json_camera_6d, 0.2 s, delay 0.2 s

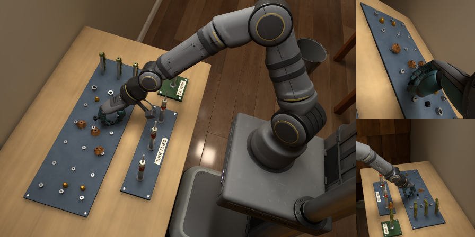R -197 8 900, -16 53 83, -97 7 -23, 13, tips 13 26 104, 20 53 105, 6 52 106. Base. Camera 802, 16 -52 -84
{"arm": {"position": [-0.197, 0.008, 0.900], "rotation": [0.182, 0.847, -0.500, -0.970, 0.073, -0.230], "gripper": 0.013, "thumb": [0.013, 0.026, 0.104], "index": [0.020, 0.053, 0.105], "middle": [0.006, 0.052, 0.106]}, "base": [0.000, 0.000, 0.000]}

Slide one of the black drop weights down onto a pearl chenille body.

{"arm": {"position": [-0.197, 0.009, 0.900], "rotation": [0.182, 0.847, -0.500, -0.970, 0.073, -0.230], "gripper": 0.001, "thumb": [0.013, 0.032, 0.104], "index": [0.020, 0.045, 0.105], "middle": [0.006, 0.042, 0.106]}, "base": [0.000, 0.000, -0.001]}
